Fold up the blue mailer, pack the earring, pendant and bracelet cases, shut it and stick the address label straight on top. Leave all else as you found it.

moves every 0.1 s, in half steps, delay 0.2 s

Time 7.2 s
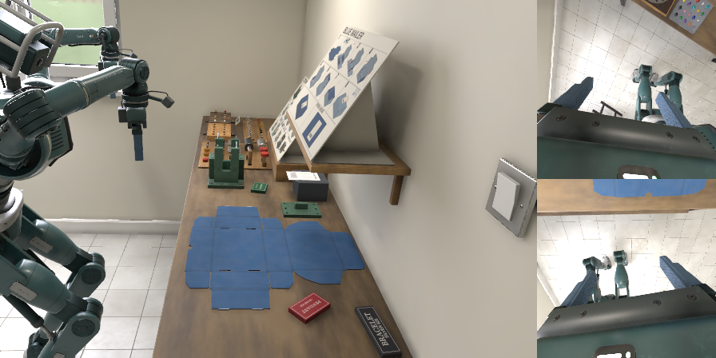C524 R418607534501600500529500404110e386565467 L355603672501600500531500405110e281559685

hold
R500494500 L500494500
R500480500e500482500 L500480500e500482500
R500464500e500464500 L500464500e500464500
R500454500e500454500 L500454500e500454500
R500454500e500456500 L500454500e500454500
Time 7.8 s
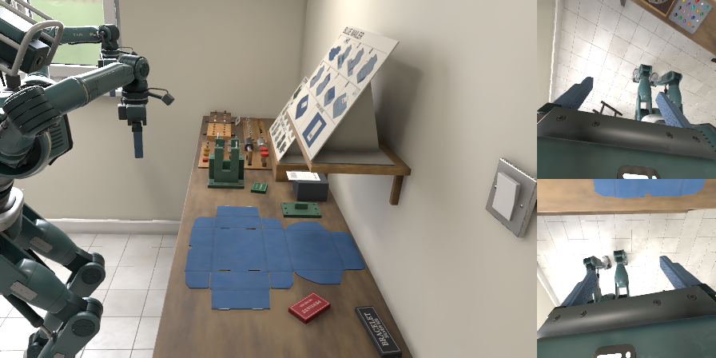C524 R418603534501600500529500404110e386564467 L355600672501600500531500405110e281558685

R500460500e500458500 L500460500e500458500
R500476500e500470498 L500476500e500470502
hold
hold
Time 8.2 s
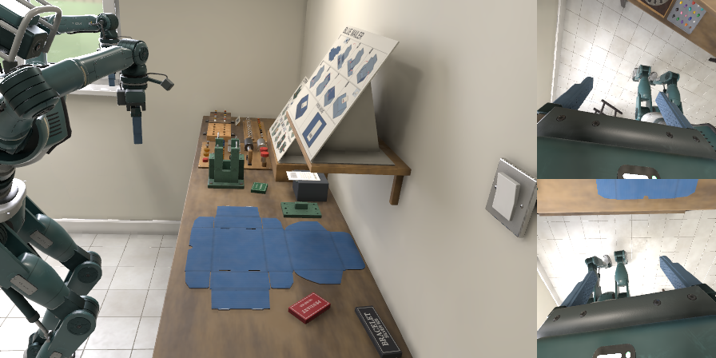C524 R418594534501600500529500404110e386554467 L355591672501600500531500405110e281548685

hold
hold
hold
hold
L500500502500498500500
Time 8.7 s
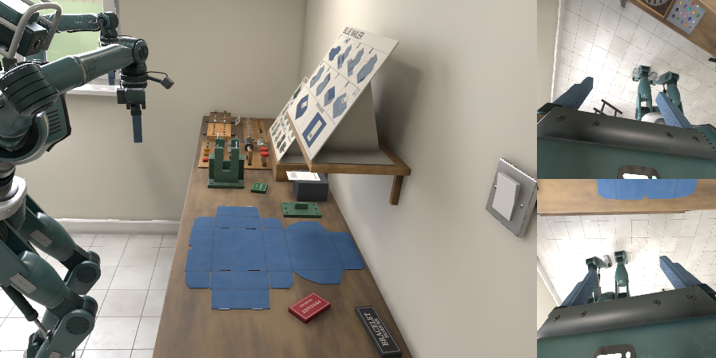C524 R418594534501600500529500404110e386552467 L355591672501600500531500405110e281546685

L498504506498496498500
L496508512494494496500
L495512518492490494500
L495516520492488494500
L495520520490486494500e480534513
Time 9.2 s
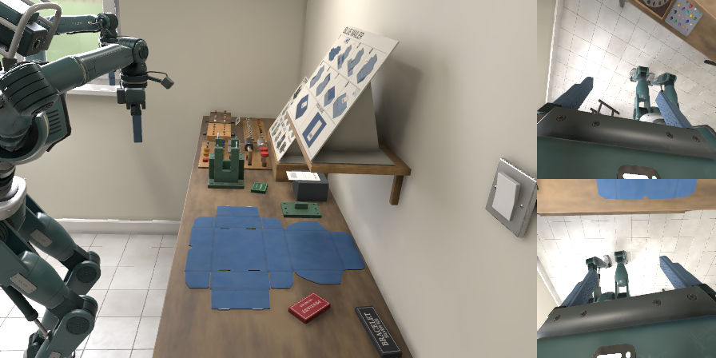C524 R418594534501600500529500404110e386552467 L354592674503600497534496406110e280549686

L495526522488486492500
L499532522486486492500
L503540518484486494500e491562524
L510544512482488495500e499570528
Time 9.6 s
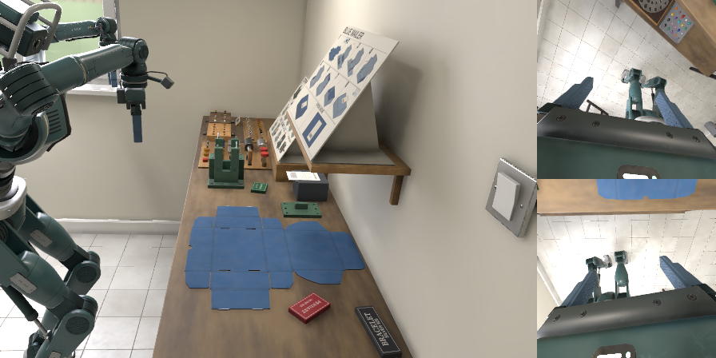C524 R418594534501600500529500404110e386552467 L353597678509599489543486411110e276557689

L516546504482490495500e509572528
L524550497482492497500e517572528
L530552489484496498500e529572527
L537550479484500498500e539564525
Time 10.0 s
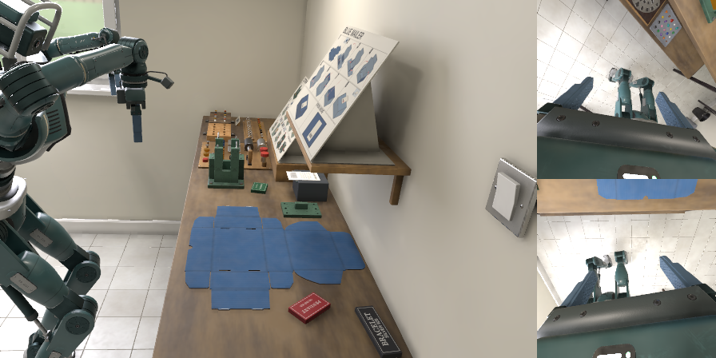C524 R418594534501600500529500404110e386552467 L356607680514596477549473417110e275572695

L545548471486504500500e551558527
L549544465490506502500
Re500500500 L553540456496508504500e571542520
L553536452500510504500e579532518
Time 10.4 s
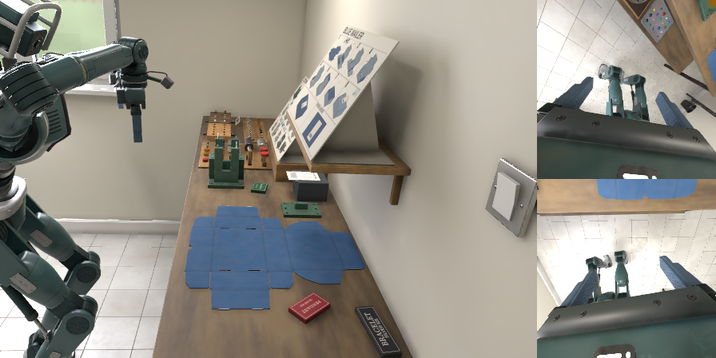C524 R418594534501600500529500404110e386552467 L365617675514593466549464420110e283586700

Re500500500 L553528450504514504500e580518512
Re500500500 L549526451508514506500e580504508
L545520453512512504500e578494504
L539516457514512504500e574486500
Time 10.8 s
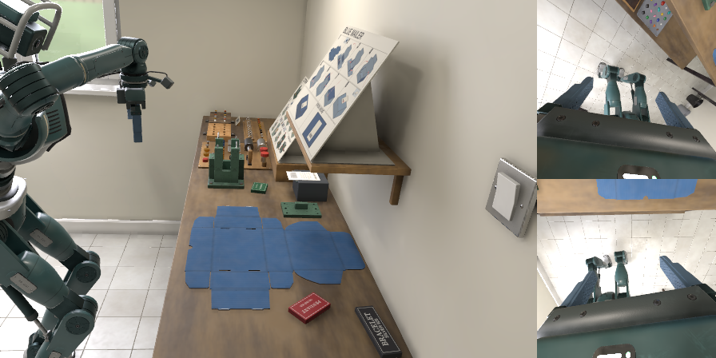C524 R418594534501600500529500404110e386552467 L376624664507594466543466416110e299593704

Re500500500 L535514465518512503500e568476496
L529510473520510503500e560470492
L525506477520508503500e554468490
L522504483520508501500e546464489
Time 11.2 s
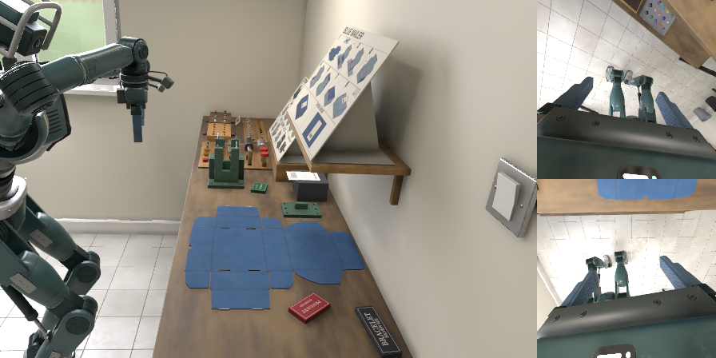C524 R418594534501600500529500404110e386552467 L384627656502597478536478409110e315590703

L518504489518506501500e538468489
L514502496516504502500e530470489
L512500498514504500500e524474489
L508500498512502500500e518480491
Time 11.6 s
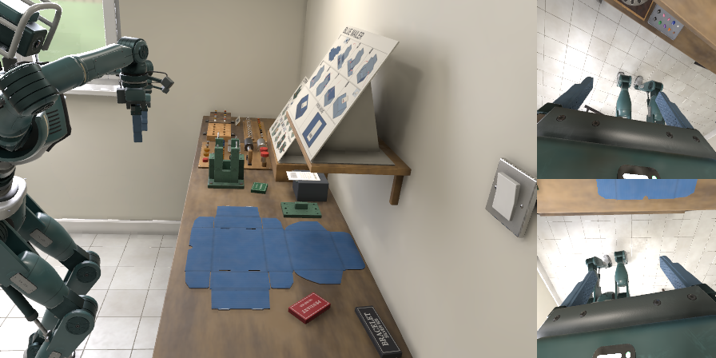C524 R418594534501600500529500404110e386552467 L388628653500600492531492405110e326583701

L504500498508502500500e512486494
L502500500
L502500500502500500500
hold
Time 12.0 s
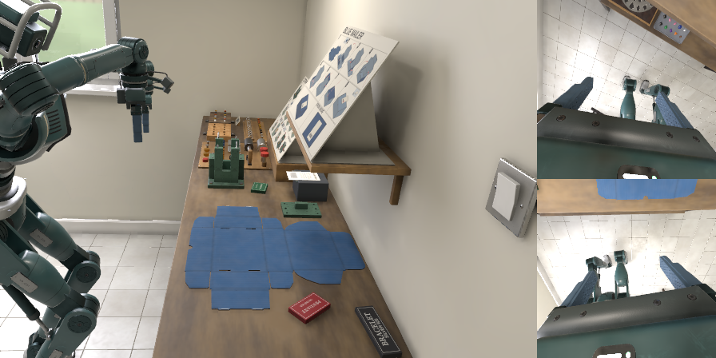C524 R418594534501600500529500404110e386552467 L390628652500600499529500404110e330578699

hold
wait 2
B502497499
B504493498
B506488497
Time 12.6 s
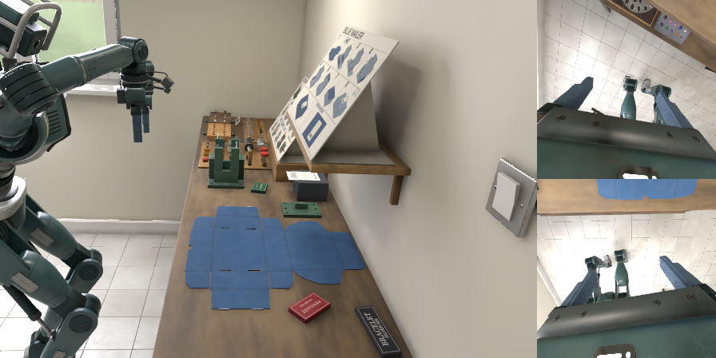C524 R418594534501600500529500404110e386552467 L390628652500600500530500405110e330578699

B508484495
B511480494
L500500500 B513476493
B515472492
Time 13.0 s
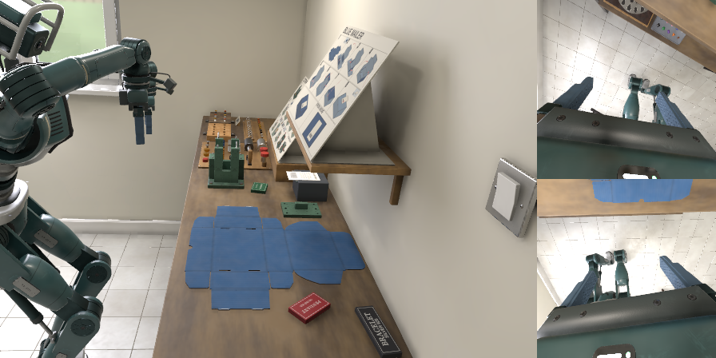C524 R421594530501600500528500404110e388552463 L394628648500600500529500404110e335578695

B516469490
B517467490
B518465490
B520463489
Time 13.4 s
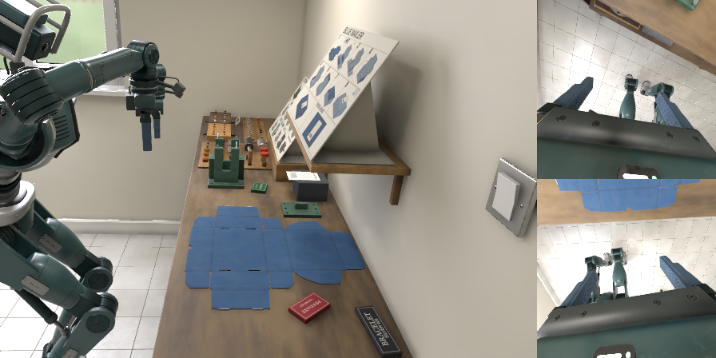C524 R430594518501600500526500403110e395552452 L406628637500600500526500404110e347578685

B520462488
B520462488
B520461489
B520462489
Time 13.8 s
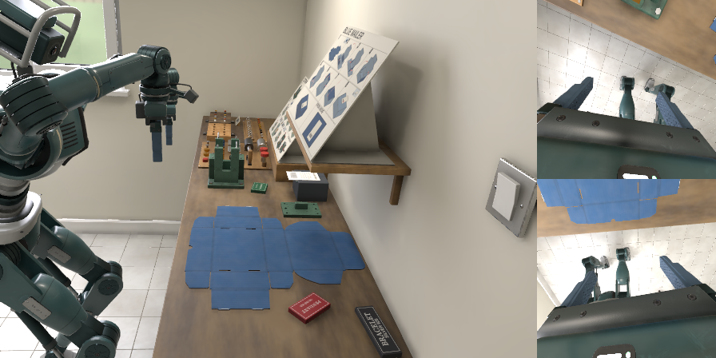C524 R440594501501600500523500403110e404552436 L420628621500600500523500403110e363578672

B519463489
B519465489
B517468491
B516470491
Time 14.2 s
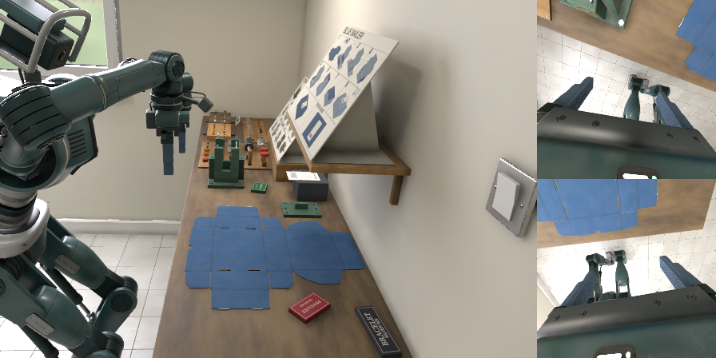C524 R451594484501600500520500402110e412552420 L435628604500600500520500402110e380578657

B514473492
B513476493
B511480494
B509484495
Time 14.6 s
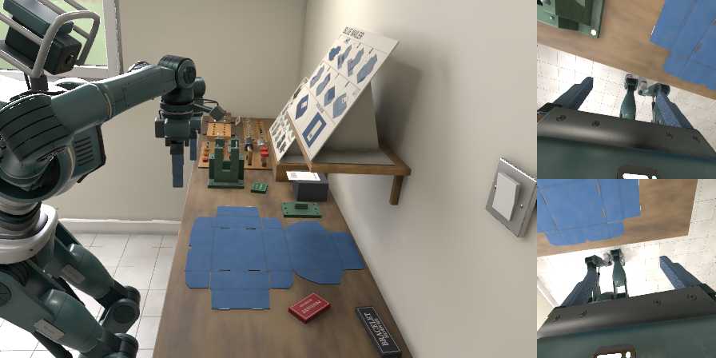C524 R459594469501600500517500401110e418552407 L446628590500600500517500402110e393578644

B506489496
B503493498
hold
hold
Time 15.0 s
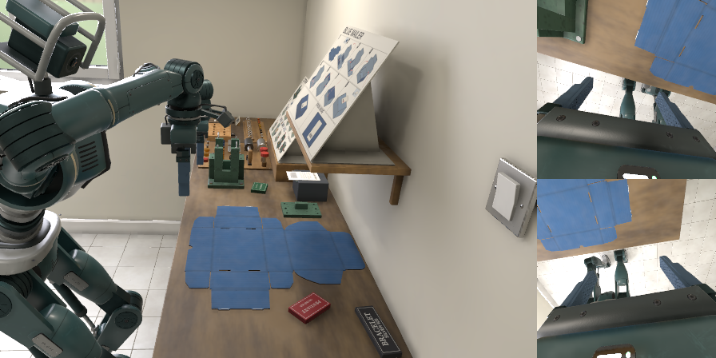C524 R464594461501600500515500401110e422552400 L453628582500600500516500401110e400578637

hold
hold
hold
E503503
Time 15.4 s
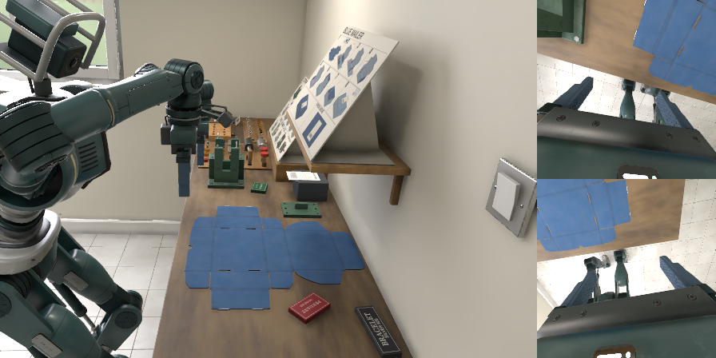C524 R464594461501600500515500401110e422552399 L453628582500600500516500401110e400578637

E521519
E547544
E568564
E569565
E549546
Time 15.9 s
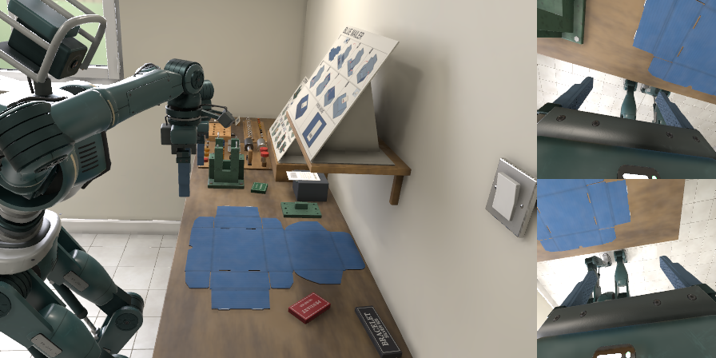C524 R464594461501600500515500401110e422552399 L453628582500600500516500401110e400578637

hold
hold
hold
hold
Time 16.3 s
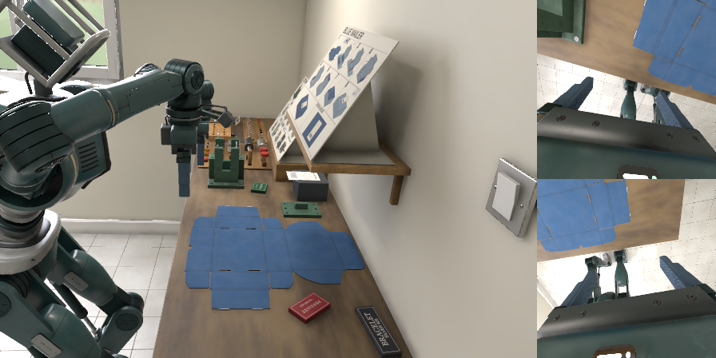C524 R464594461501600500515500401110e422552399 L453628582500600500516500401110e400578637

hold
hold
R501534506500502500460 L510542471500504500460
R502572514500502500460 L518584446500508500460
R505606519500504502460e522522501 L515612452502508500460
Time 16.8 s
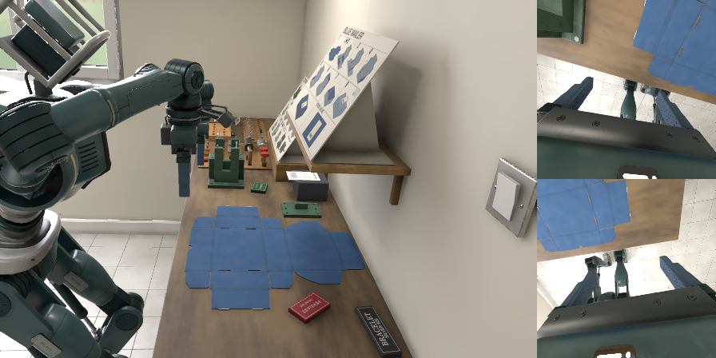C524 R464594461501600500515500401110e422552399 L453629581500600500516500401110e400578637

R507618523502504500460e527522506 L508610475500506500460
R504626527500504500460 L499574492498504500460
R504628525500502500460e547544513 L498526498500502498460
R503628521502502500460 L500500500500500498460
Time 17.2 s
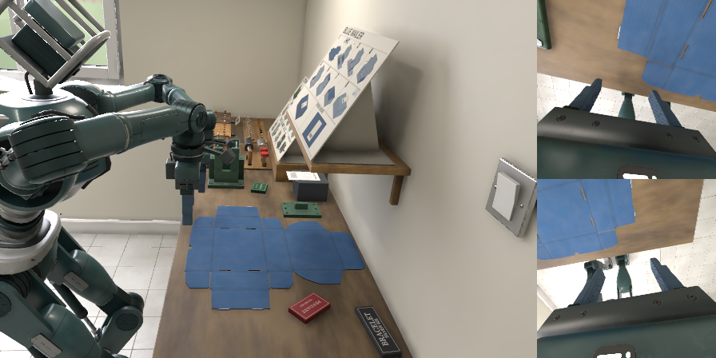C524 R465618465500600500513500401075e427557399 L455651573499600500510500400078e409585632

R501624518502504500460e543556512 L500498500500500500460
R500604514500504500460e535552509 L500500500500500500460
R499576508500502500460 L502500500500500500460
R500540502500500498465 L500500500500500500462
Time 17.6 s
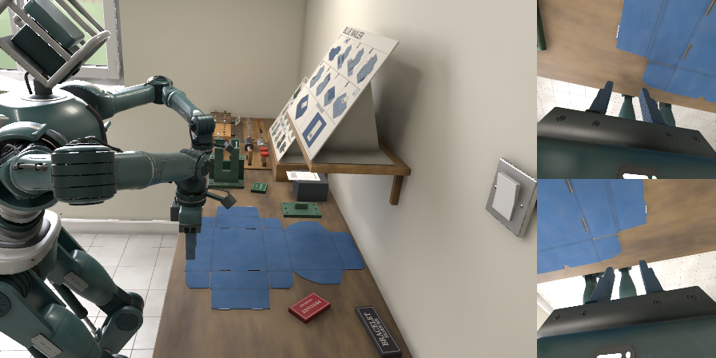C524 R465645470499600500510500401039e437567403 L455652573500600500510500400042e409586632

R500512500
R500500500
hold
hold
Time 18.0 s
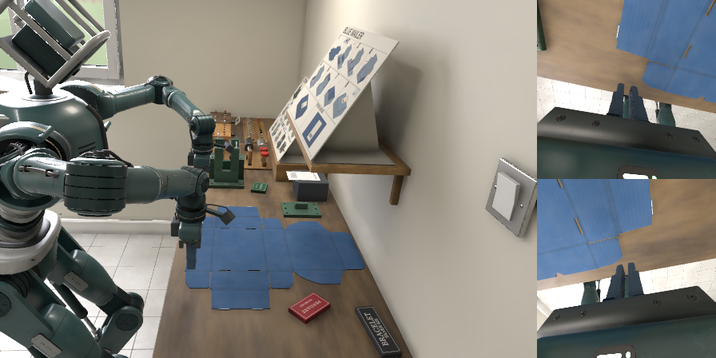C524 R466653470500600500510500401003e440572404 L455652573500600500510500400006e410586632

hold
R508528499 L507520493
R519558497e516538504 L514540486
R525572496e518548505 L517552482
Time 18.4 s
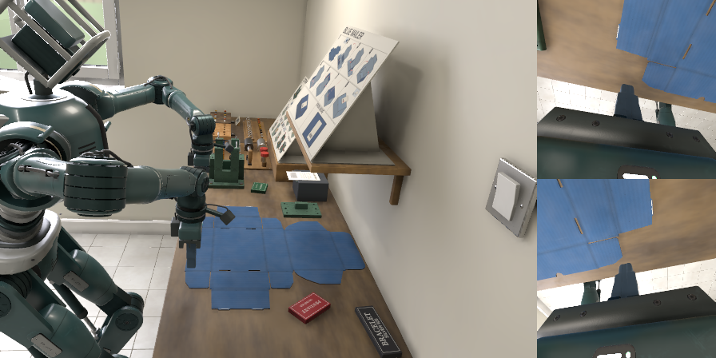C524 R466653470500600500510500401000e440572404 L455653572500600500510500400000e410586632

R521568495 L517550482
R512552498 L515548484
R504534501 L515548484
R500522502 L510540489
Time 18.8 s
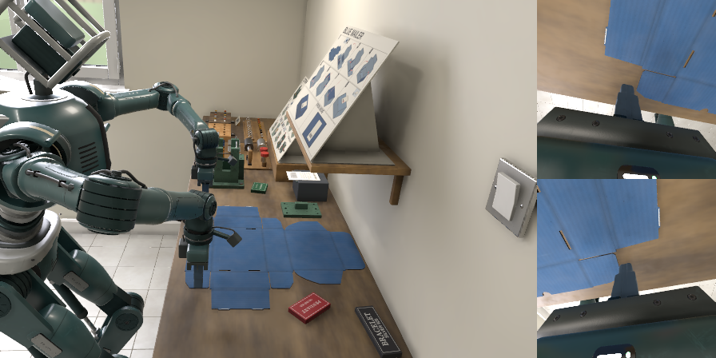C524 R470668470500600500510500401000e444580406 L459663568500600500509500400000e415590629

R500518502 L505532495
R500510502 L500522498e507504493
L500518498
R500510502502500502500 L502510500
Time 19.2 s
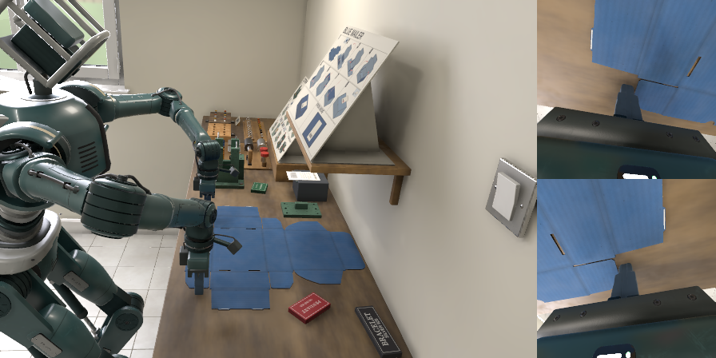C524 R470671470501600499510499401000e445583407 L460671566500600500509500400000e418595626

hold
hold
R499508508 L504508486
R498506514 L506506475
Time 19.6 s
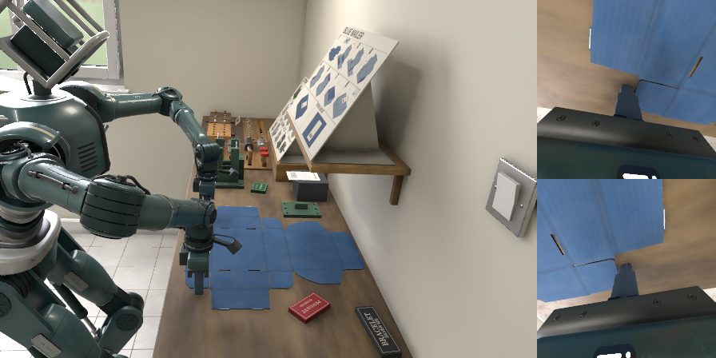C524 R470671470501600500510500401000e445583407 L460672566500600500509500400000e418594626

R498506516 L504502472
L502494484
R499506510 L502482486
L502466484
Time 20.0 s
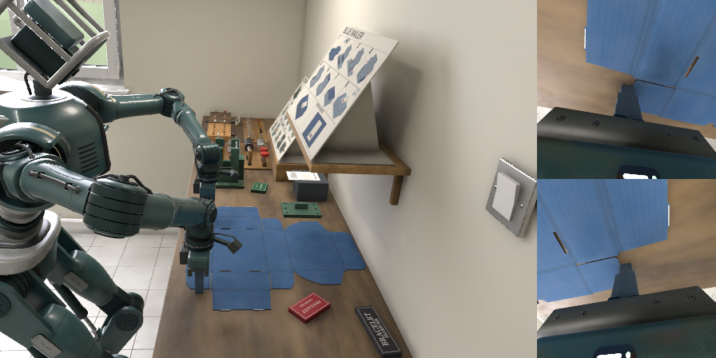C524 R470671470500600499510499400000e446583408 L461672564500600501510501401000e420594624

L502454476
L503448468
L502452458
L503460450
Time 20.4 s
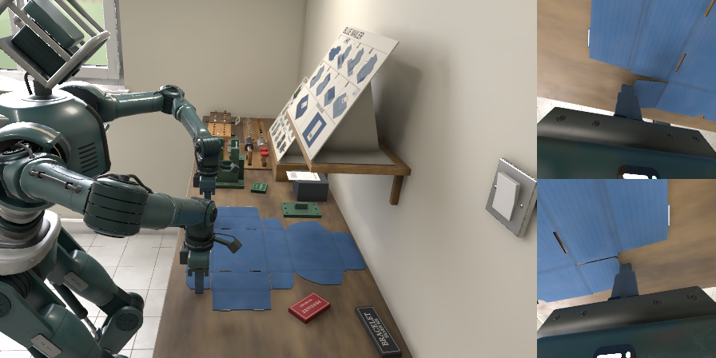C524 R470671470500600498510498400000e446583408 L461664562500600502510502401000e421592623

L505482442494502499500
L506506434490502499500
L508526434486502498500
L509532439486500498500
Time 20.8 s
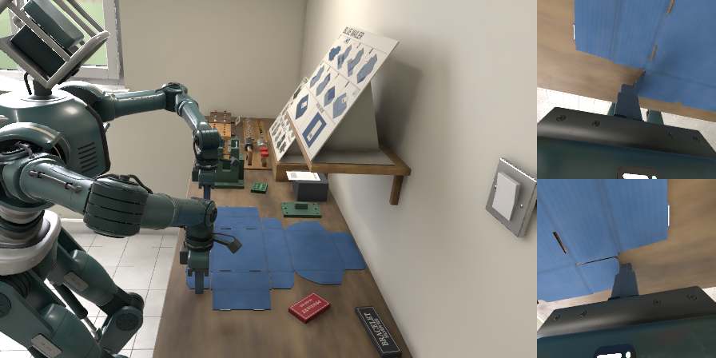C524 R470671471500600499510499400000e446583408 L462658552500600499509499400000e425588619

L507542451486500498500
L506550462486500498500
L503546480490500499500e503524492
R499506510 L501534490
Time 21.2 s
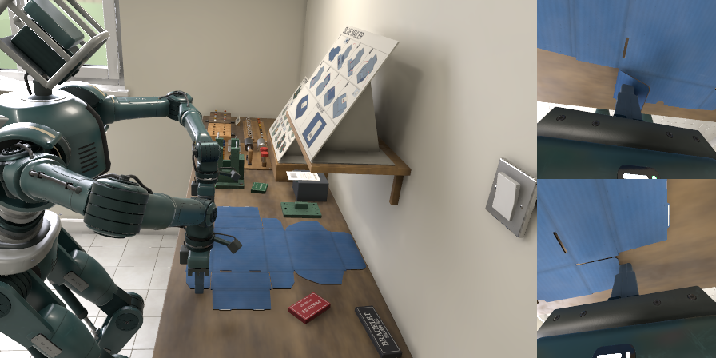C524 R470671471500600499510499400000e446583408 L463665539501599489509489401000e430594613

R498506516 L501524496
R497504522 L500522500
R496500524 L500522500500500502500
R496494524
